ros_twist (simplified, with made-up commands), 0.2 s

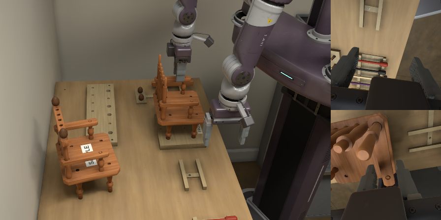R 288 -250 201, -1 0 -100, -41 -91 0, 36. L 362 83 203, 0 0 -100, -91 42 0, 90. Base. Camera 970 667 925, -45 -65 -61, -84 53 6

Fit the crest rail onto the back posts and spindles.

right_twist: {linear: {x: -0.014, y: -0.059, z: 0.109}, angular: {x: 0.00, y: 0.00, z: 0.00}}
right_gripper: {position: 0.036}
left_twist: {linear: {x: 0.000, y: 0.000, z: 0.000}, angular: {x: 0.00, y: 0.00, z: 0.00}}
left_gripper: {position: 0.090}
cmd_vel: {linear: {x: 0.000, y: 0.000}, angular: {z: 0.00}}
